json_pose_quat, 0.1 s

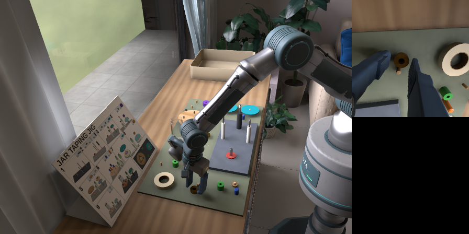R 656 95 39, 9 -8 -99, 75 -65 11, 40. Base. Camera 677 840 856, 1 -82 -57, -100 4 -8
{"arm": {"position": [0.656, 0.095, 0.039], "rotation": [0.052, 0.908, 0.416, 0.023], "gripper": 0.040}, "base": [0.000, 0.000, 0.000]}

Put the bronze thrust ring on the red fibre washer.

{"arm": {"position": [0.656, 0.094, 0.029]}}
